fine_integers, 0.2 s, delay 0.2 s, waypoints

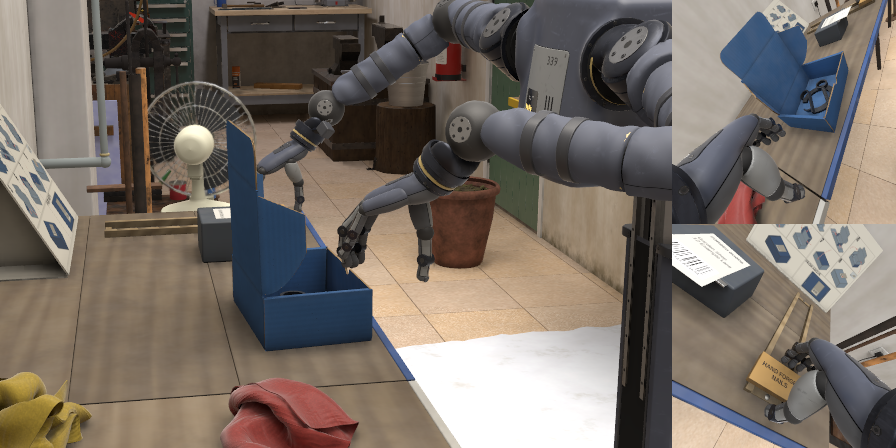R 415 -613 855, 0 0 -100, 100 -6 0, 68, tips 15 5 125, 21 88 125, 4 88 125, -12 89 122, -28 91 109. L 419 203 967, 6 -6 -100, -73 68 -9, 79, tips 15 0 124, 21 -94 125, 4 -94 126, -13 -95 122, -27 -94 107. Base. Camera 817 1547 1372, -23 -94 -24, -97 24 0
41454,-61282,85507,22859,21546,19,6806,1526,543,12454,2098,8850,12526,410,8848,12538,-1242,8905,12181,-2776,9110,10858,41874,20286,96696,-12378,28457,-1227,7932,1502,20,12436,2074,-9419,12524,379,-9404,12550,-1300,-9488,12158,-2718,-9429,10728,0,0,0

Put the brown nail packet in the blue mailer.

41490,-61256,84600,22857,21533,32,6889,1540,473,12450,2096,8865,12481,411,8818,12545,-1248,8919,12185,-2772,9111,10875,41967,20297,96643,-12378,28457,-1225,7941,1516,45,12433,2069,-9423,12521,448,-9424,12538,-1297,-9504,12157,-2797,-9473,10652,-5,0,-1
